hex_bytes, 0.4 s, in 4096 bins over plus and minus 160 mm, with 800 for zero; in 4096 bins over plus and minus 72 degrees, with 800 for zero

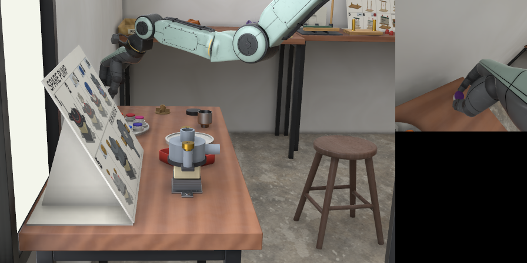R -270 408 1772, -21 97 -15, -59 -1 80, 9, tips 20 36 149, 21 75 150, 8 53 79, -13 49 71. Base. Camera 466, 1 28 96, 100 -2 0

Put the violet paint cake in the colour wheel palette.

8254177A586F808655FFF80080080080080080080180E7E07FF81D7E3800800800
